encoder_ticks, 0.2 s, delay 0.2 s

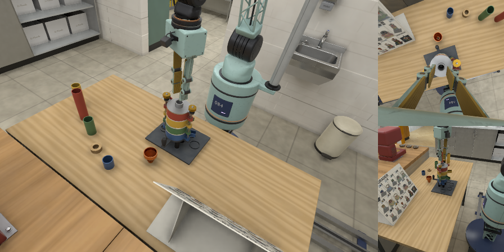R joints 5 12 125 1 43 19, 561 -41 304, 0 1 -100, -43 -90 -1, 40. Torso joints 83. Base. Camera 1129 304 774, -64 -32 -70, -54 83 11
2104,2185,3472,2061,2534,2269,40,83,0,0,2048

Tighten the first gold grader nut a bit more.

2143,2188,3467,2046,2538,1856,40,83,0,0,2048
